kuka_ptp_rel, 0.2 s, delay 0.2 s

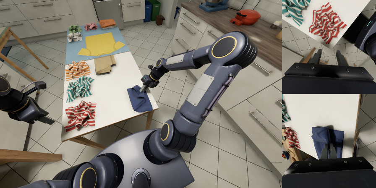R joints 33 25 22 111 8 48 -16, 412 -194 859, 3 57 -82, -4 -82 -57, 5. L joints -6 -2 -7 108 -21 74 -58, 348 292 1002, 0 0 -100, -89 -45 0, 49. Torso joints 440. Base. Head -23 57. Camera 37 -27 1441, 51 -21 -84, -39 -92 0

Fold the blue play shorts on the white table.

R: PTP_REL {A1 -3.38, A2 -1.05, A3 -1.65, A4 0.22, A5 -3.60, A6 -0.37, A7 4.42}
R: GRIP(18.0)
